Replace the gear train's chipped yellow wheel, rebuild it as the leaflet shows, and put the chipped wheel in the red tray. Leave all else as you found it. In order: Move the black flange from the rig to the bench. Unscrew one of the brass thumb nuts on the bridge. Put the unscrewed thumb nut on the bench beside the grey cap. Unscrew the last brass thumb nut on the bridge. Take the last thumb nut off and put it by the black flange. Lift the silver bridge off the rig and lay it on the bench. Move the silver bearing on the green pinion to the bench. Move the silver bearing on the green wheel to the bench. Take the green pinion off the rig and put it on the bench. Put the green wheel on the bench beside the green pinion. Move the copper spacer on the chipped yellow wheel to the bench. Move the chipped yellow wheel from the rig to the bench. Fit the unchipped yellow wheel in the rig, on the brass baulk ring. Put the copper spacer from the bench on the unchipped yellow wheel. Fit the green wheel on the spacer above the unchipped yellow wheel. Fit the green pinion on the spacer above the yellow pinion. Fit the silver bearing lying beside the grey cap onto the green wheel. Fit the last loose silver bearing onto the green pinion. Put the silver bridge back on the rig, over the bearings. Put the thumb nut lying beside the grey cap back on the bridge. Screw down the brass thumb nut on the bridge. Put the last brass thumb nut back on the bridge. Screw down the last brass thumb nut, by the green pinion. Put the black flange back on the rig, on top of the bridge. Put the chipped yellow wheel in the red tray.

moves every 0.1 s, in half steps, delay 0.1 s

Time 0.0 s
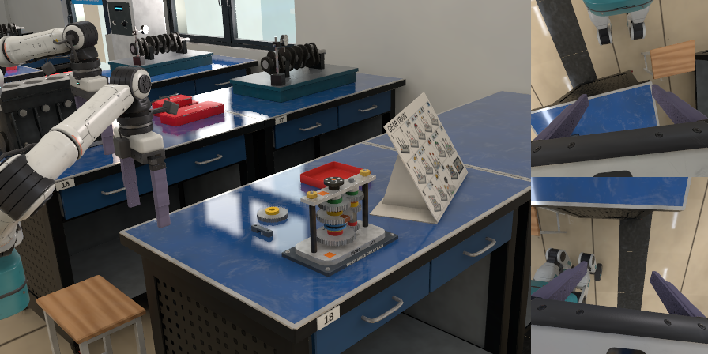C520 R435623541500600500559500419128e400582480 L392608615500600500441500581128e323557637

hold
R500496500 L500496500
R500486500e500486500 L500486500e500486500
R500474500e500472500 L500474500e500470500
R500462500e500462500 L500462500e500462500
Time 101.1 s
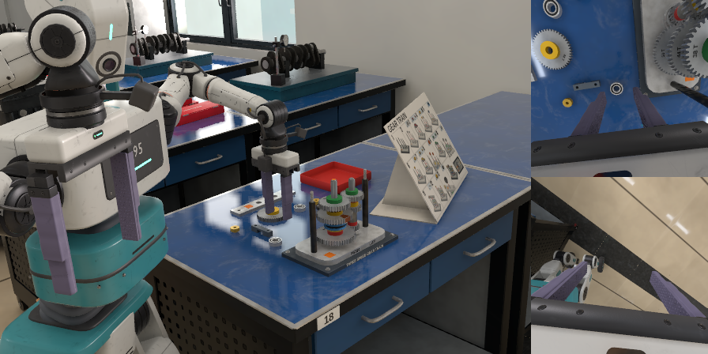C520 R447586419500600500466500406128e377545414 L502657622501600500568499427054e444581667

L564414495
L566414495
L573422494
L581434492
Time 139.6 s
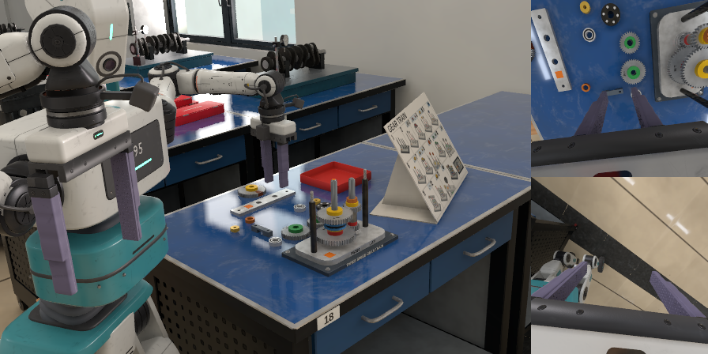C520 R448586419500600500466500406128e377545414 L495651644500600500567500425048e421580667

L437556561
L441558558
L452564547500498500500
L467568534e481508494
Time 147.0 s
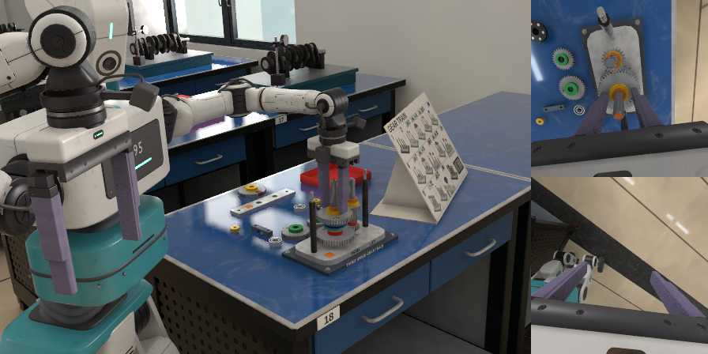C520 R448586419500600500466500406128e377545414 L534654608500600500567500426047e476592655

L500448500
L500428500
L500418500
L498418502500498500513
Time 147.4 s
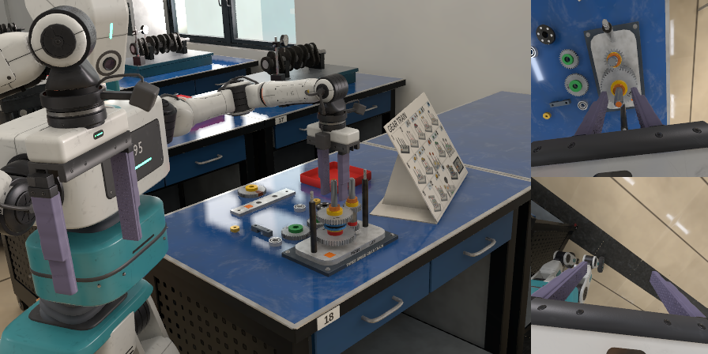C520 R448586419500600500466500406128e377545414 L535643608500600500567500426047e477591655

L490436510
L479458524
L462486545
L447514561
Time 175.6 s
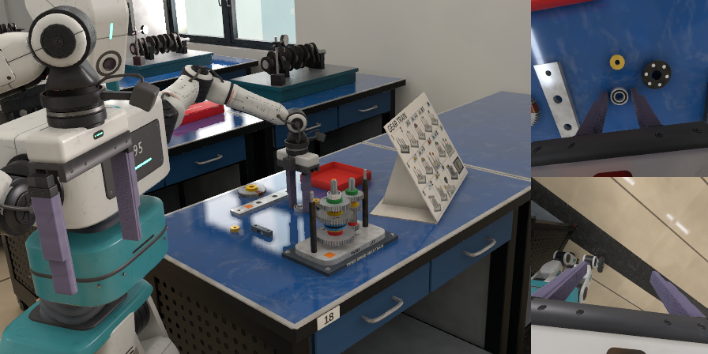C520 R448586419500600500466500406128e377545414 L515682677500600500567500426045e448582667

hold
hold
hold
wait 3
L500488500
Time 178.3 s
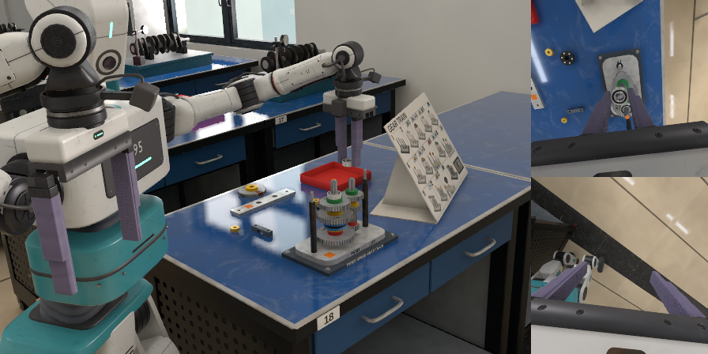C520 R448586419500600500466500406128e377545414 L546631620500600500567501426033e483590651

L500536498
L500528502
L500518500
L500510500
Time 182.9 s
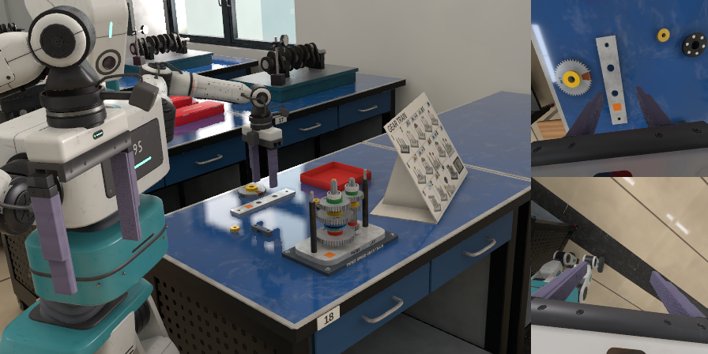C520 R448586419500600500466500406128e377545414 L488669692500600500568500426065e421579667

L496534507
L500518502
hold
hold
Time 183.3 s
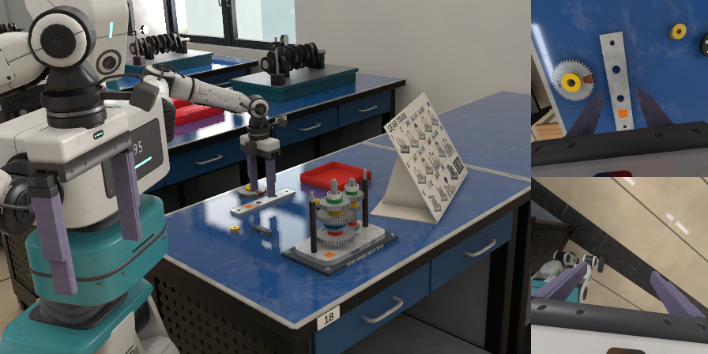C520 R448586419500600500466500406128e377545414 L488674693500600500568500426065e423580667

hold
L500508500500500500490
L502516500
L502526500
L502532502e508516502
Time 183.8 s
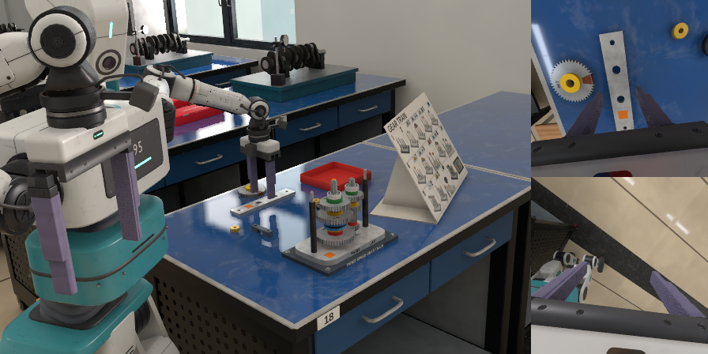C520 R448586419500600500466500406128e377545414 L488677693500600500568500426065e424581667

L502526502e506514501
L500516500
L498508500
L500506500500502500500
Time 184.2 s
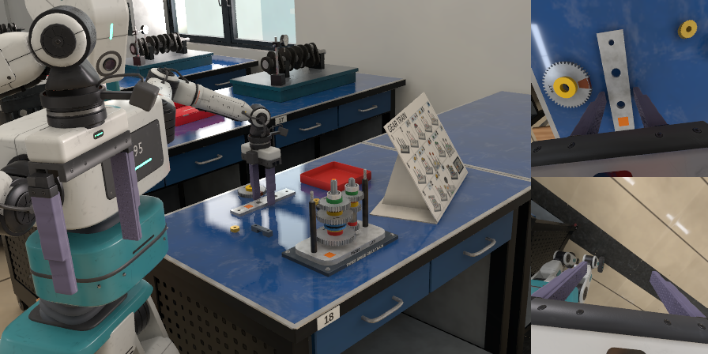C520 R448586420500600500466500406128e377545414 L488682693500600500568500426055e425583668

hold
hold
L500500500500500500477
hold
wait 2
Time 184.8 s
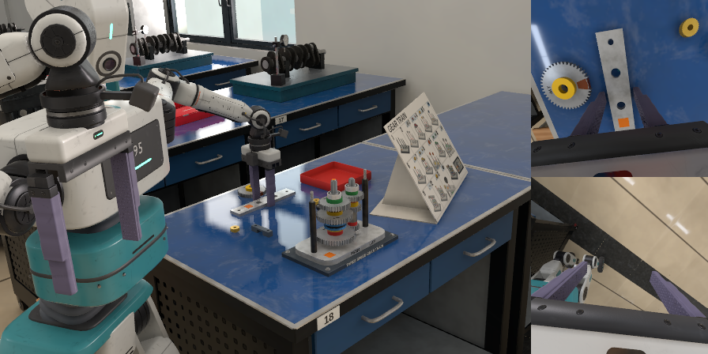C520 R448586419500600500466500406128e377545414 L488682693500600500567500426055e425583668

hold
hold
hold
hold
L500486500
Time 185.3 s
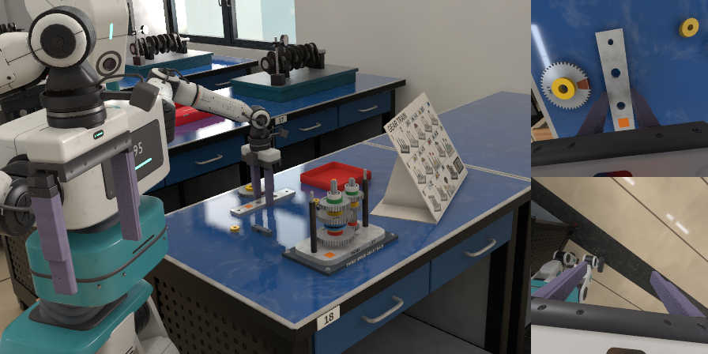C520 R448586419500600500466500406128e377545414 L488682693500600500567500426043e425583668

L500470500
L501442496
L506420489
L517416469e488486498
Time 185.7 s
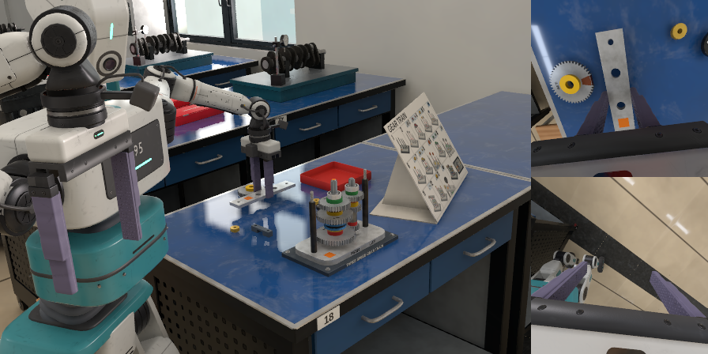C520 R448586420500600500466500406128e377545414 L489671692500600500567500426043e422579667

L531424447
L542438431
L547450420
L550456416
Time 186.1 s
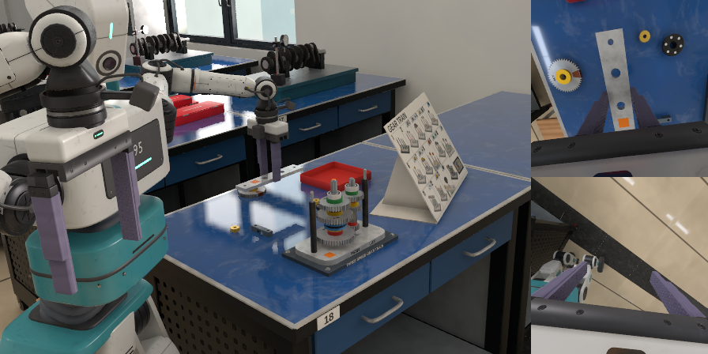C520 R448586420500600500466500406128e377545414 L498657678500600500567500426043e424577667

L549456418e538508504
L550456416e544512503
L550456416e549512502
L547456418
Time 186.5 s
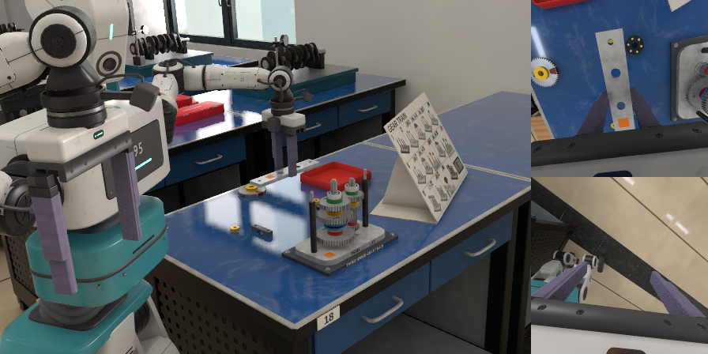C520 R448586420500600500466500406128e377545414 L509647660500600500567500426043e434579668

L549454418
L549456418
L550456416
L550456416
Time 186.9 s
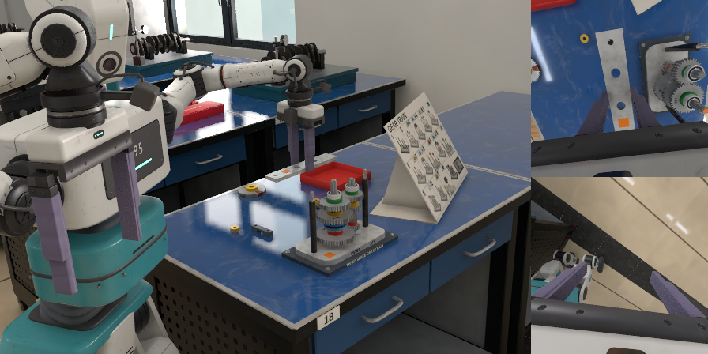C520 R448586420500600500466500406128e377545414 L520637641500600500567500426043e450582666

L550458416
L550466414
L550476414
L547486418
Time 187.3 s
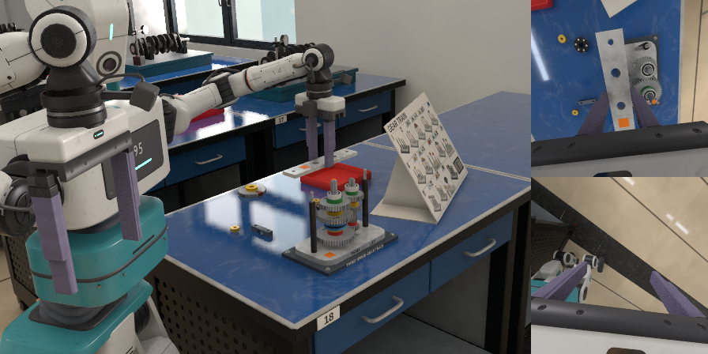C520 R448586420500600500466500406128e377545414 L530630625499600500567500426043e466587661

L541496429e566508458
L528510455
L513522478
L504526493
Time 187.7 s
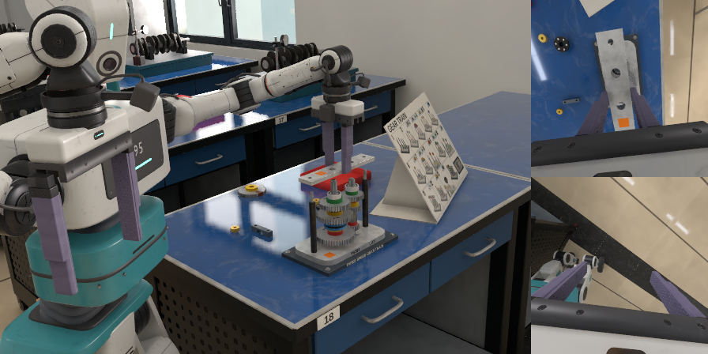C520 R448586419500600500466500406128e377545414 L538632612500600500567500426043e480590652

L500522498
L500520500
L500516500
L498510500
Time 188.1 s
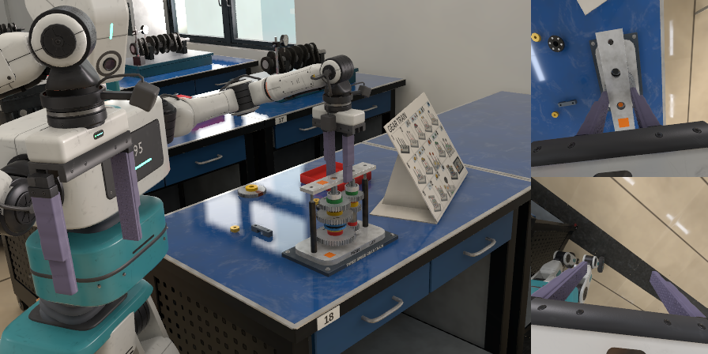C520 R448586420500600500466500406128e377545414 L538637612500600500567500426043e479591653

hold
hold
hold
L500508500
L500518500
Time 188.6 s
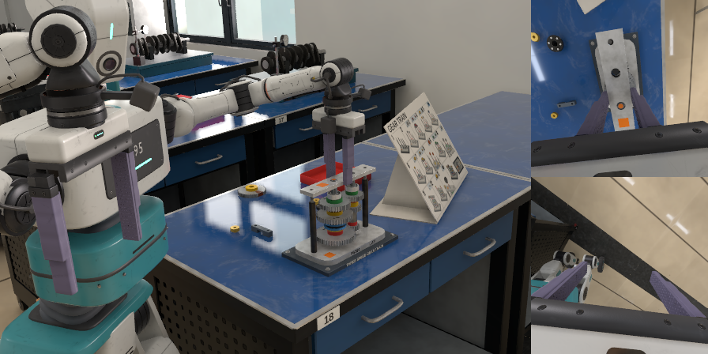C520 R448586420500600500466500406128e377545414 L538637612500600500567500426043e479591653

L500522500
L500518500
L500512500
L500508500500500500522
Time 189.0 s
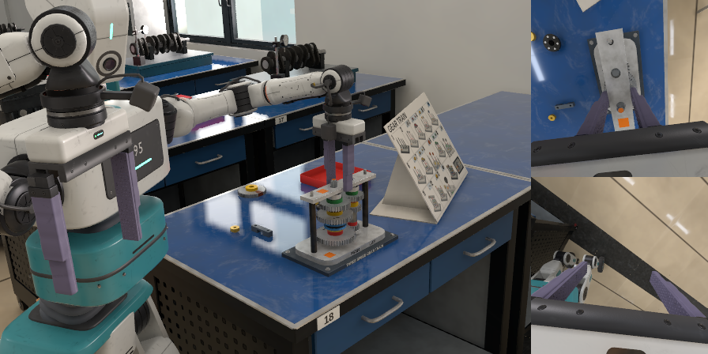C520 R448586420500600500466500406128e377545414 L538642612500600500567500426043e478591654

hold
hold
hold
hold
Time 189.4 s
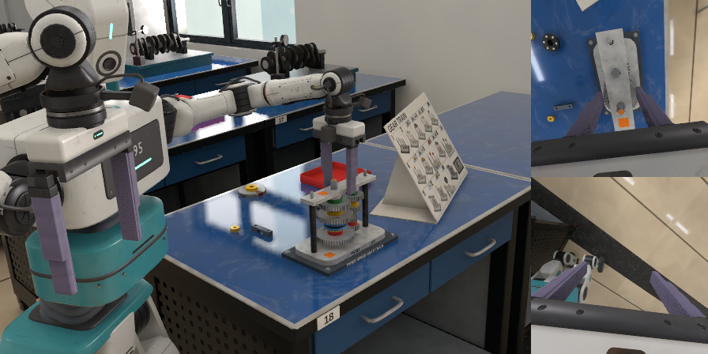C520 R448586419500600500466500406128e377545414 L538643612500600500567500426065e478592654

hold
L500488498
L500472500
L500452500
L496438501500498500480
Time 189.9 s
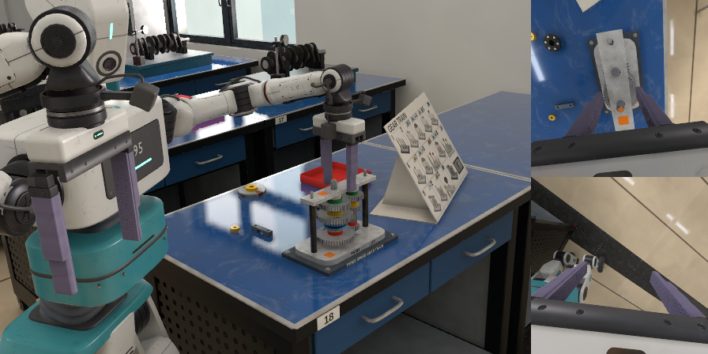C520 R448586419500600500466500406128e377545414 L538640612500600500567500426065e479591654

L484444507500494500500
L470462516500488500500
L445486528500478500500
L425506536500470500500
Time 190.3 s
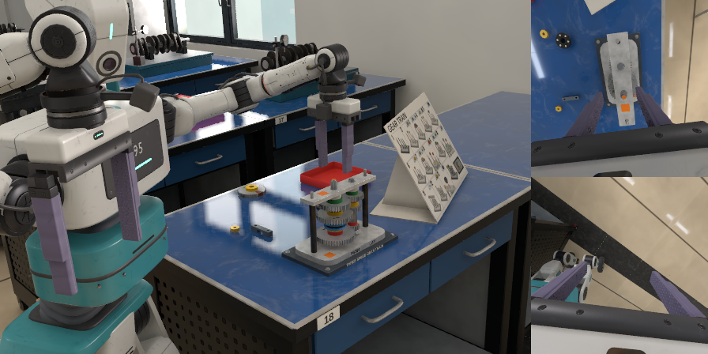C520 R448586419500600500466500406128e377545414 L533628614500600500572499431055e474588657

L418522541500466502500
L416532540500466502500
L418542541500466502500e397476536
L421548539500466502500
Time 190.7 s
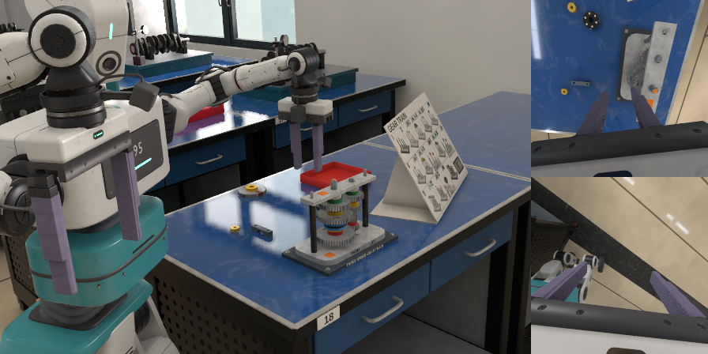C520 R448586419500600500466500406128e377545414 L515634623501600501587500451045e452583666

L423550538498466502500
L423552538498464502500
L423552539500464500500
L425550540500466500500e402478492
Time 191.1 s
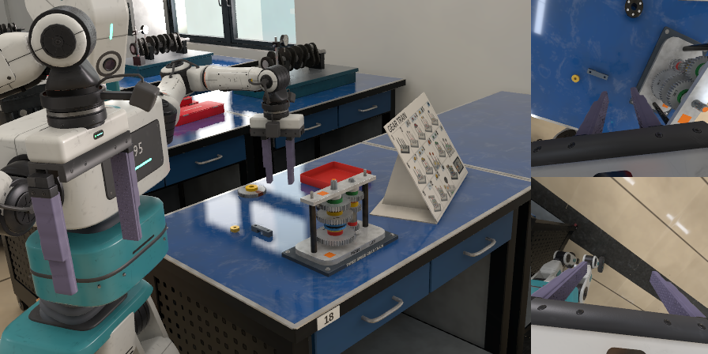C520 R448586420500600500466500406128e377545414 L498645631500600500597499477045e429576667

L425550538500466502500e409484488
L425552538500466502500e416484481
L425554538500466500500e417486475
L427556536500468500500e428488473
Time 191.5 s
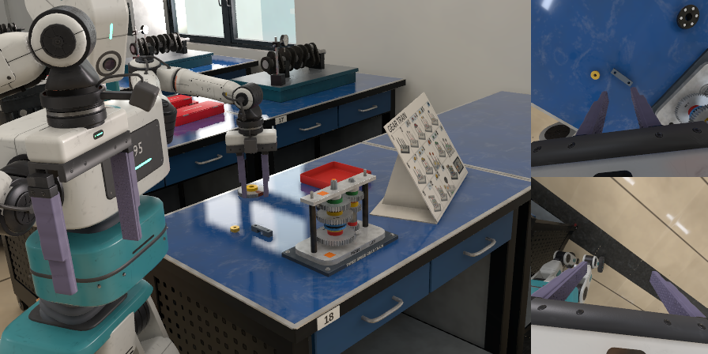C520 R448586419500600500466500406128e377545414 L481657639500600500600500503045e409573663

L443562529500474500500e453494480
L459566520502482500500e477502491
L477552512502490502500
L493532505
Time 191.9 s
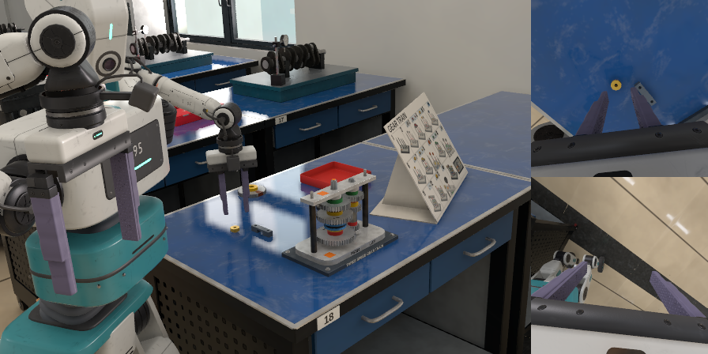C520 R447586419500600500466500406128e377545414 L470669644501600500598500520045e402573660

L498516500500500500500
L500504500
hold
hold
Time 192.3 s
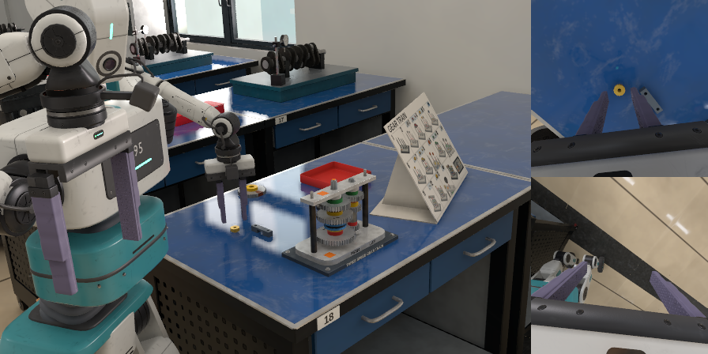C520 R448586419500600500466500406128e377545414 L469674645500600500598500522045e403573661

L500508500500500500491
L500516500
L500526502
L500530502
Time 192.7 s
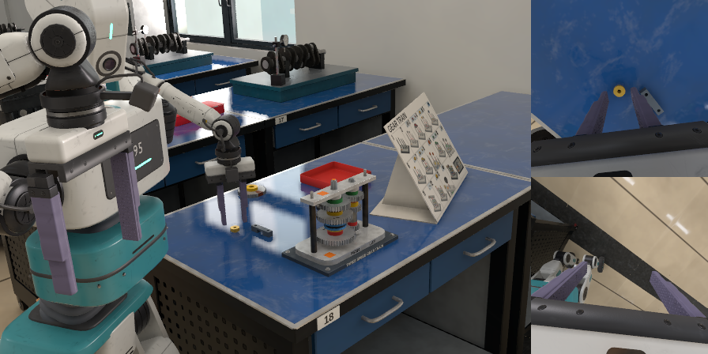C520 R448586419500600500466500406128e377545414 L469677645500600500598500522037e405574661

L500524500
L500516500
L500510500
L500506500
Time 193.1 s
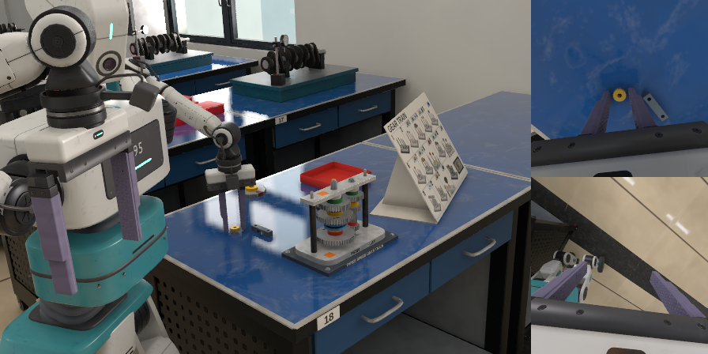C520 R448586419500600500466500406128e377545414 L469681645500600500598500522036e407575662

hold
L500500500
L500500500500500500477
hold
hold
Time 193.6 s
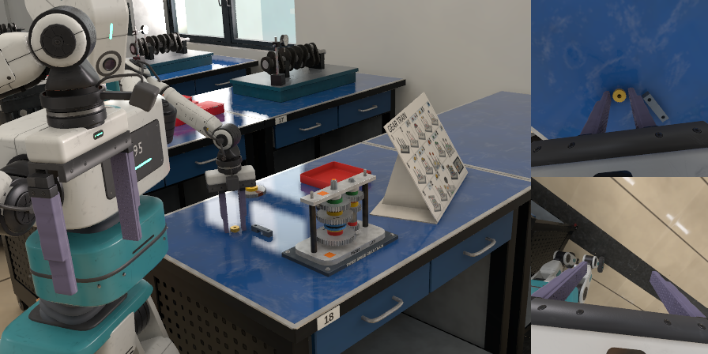C520 R448586419500600500466500406128e377545414 L469682645500600500598500522030e407575662

hold
hold
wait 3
L500486500
L500470500e485496493
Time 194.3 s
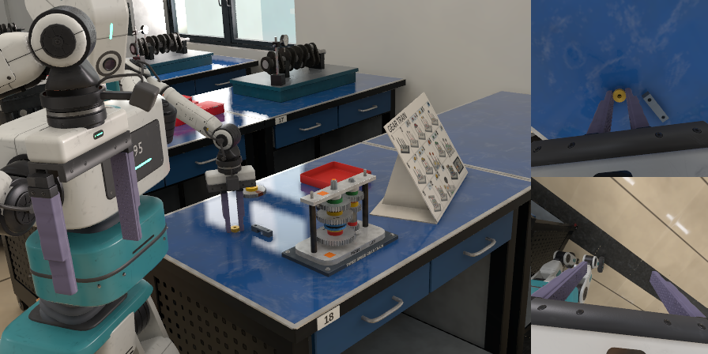C520 R448586420500600500466500406128e377545414 L469681645500600500598500522024e406574662

L502446498e474492489
L506426493e474486487
L518418479500502502500e499486496
L536420462500504502500e525494509
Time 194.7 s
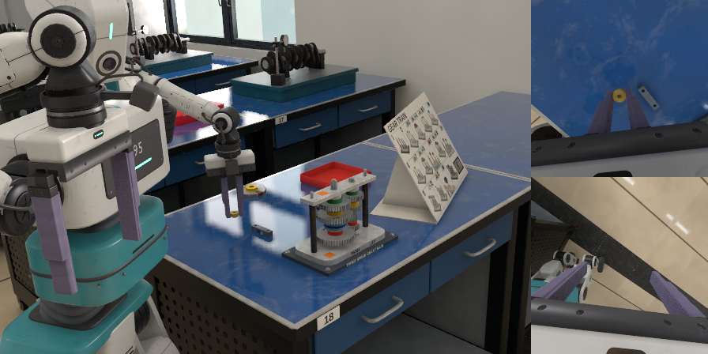C520 R447586419500600500466500406128e377545414 L470668644500600500598500522024e402573660

L551430449500506500500e547504520
L559438442500506500500e573508525
L561442439500506500500e589514526
L562444437498506500500e598518520
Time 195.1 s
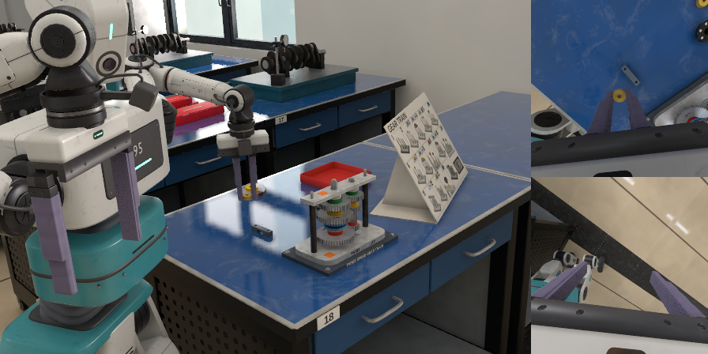C520 R447586420500600500466500406128e377545414 L481653633500600501598500517024e412573664

L562444435498506500500e605522515
L562444435500506500500e615528509
L564444437500506500500
L562446437498506502500
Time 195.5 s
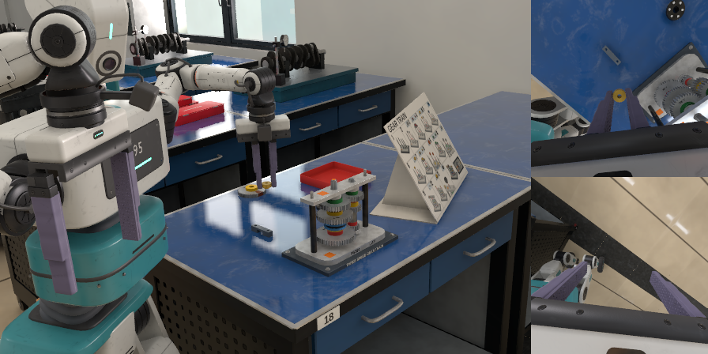C520 R448586419500600500466500406128e377545414 L497638618500600501599500512024e441579667

L564452435498506500500
L567460432500506500500
L569472430500506500500
L567484432500506498500
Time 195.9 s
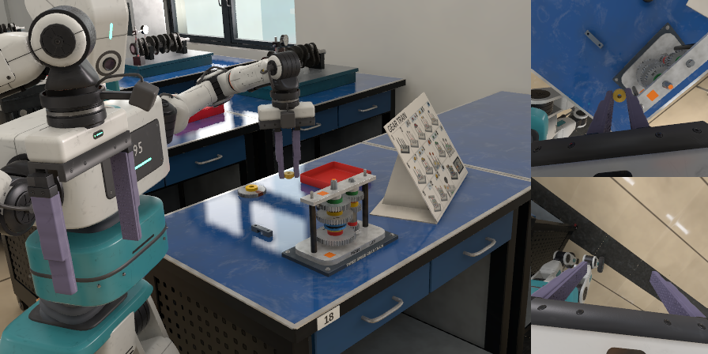C520 R448586419500600500466500406128e377545414 L511629603499600500600501507024e469587660

L552502445500506498500
L536516464
L518528483
L505534495
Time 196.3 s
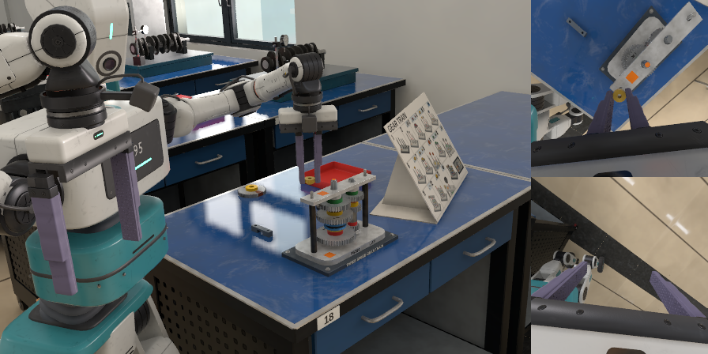C520 R448586419500600500466500406128e377545414 L520631595499600500600500505024e480591653

L500528500
L500520500
hold
hold
